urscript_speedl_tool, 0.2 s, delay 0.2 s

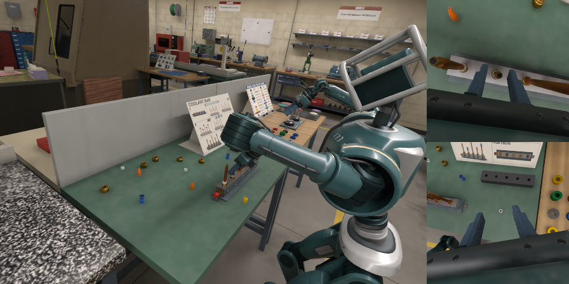R 437 322 1188, -60 79 14, 22 -1 97, 50. L 139 499 827, -43 86 28, 55 0 84, 36. Base. Camera 586, 4 42 91, 99 -10 0

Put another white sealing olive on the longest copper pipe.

speedl(in_tool([0.000, 0.000, 0.000, 0.00, 0.00, 0.00]), a=5) # right
rq_move(139) # right
speedl(in_tool([0.204, -0.036, 0.048, 0.10, 0.16, -0.14]), a=5) # left
rq_move(171) # left
set_base([0.000, 0.000, 0.00])
